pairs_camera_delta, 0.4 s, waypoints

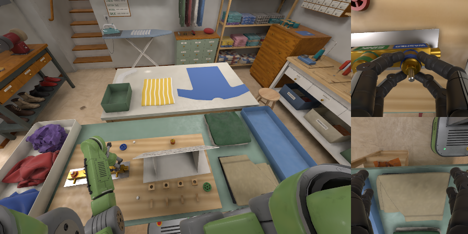R 486 396 538, 0 65 76, -99 8 -7, 126, tips 18 -74 147, 18 74 147, -18 74 147, -18 -74 147. L -360 294 755, 1 65 76, 100 -6 4, 18, tips 19 19 146, 18 -16 146, -18 -11 146, -18 14 146. Base. Camera 852, 0 -65 -76

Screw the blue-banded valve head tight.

R: position x=+0 y=+0 z=+0 rotation rx=-0.1 ry=+0.0 rz=+0.0 index index_x=+0 index_y=+0 index_z=+0 middle middle_x=+0 middle_y=+0 middle_z=+0 ring ring_x=+0 ring_y=+0 ring_z=+0 | L: position x=+0 y=-2 z=+0 rotation rx=-0.1 ry=-12.9 rz=-14.8 grip=+18 thumb thumb_x=-1 thumb_y=+9 thumb_z=+0 index index_x=+0 index_y=-8 index_z=+0 middle middle_x=+0 middle_y=-14 middle_z=+0 ring ring_x=+0 ring_y=+13 ring_z=+0 | base forward=+0 left=+0 turn_left=+0.0
